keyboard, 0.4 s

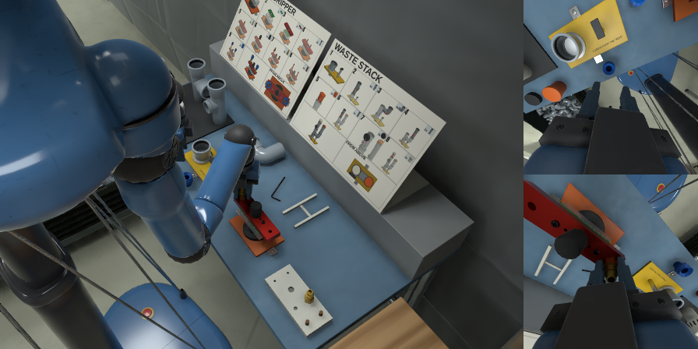R -57 1093 844, 0 100 0, -99 0 11, 26. L -241 1043 961, 0 100 0, -2 0 -100, 39. Base. Camera 1204, 0 77 64, 100 0 0

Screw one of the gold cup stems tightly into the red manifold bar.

R> z15
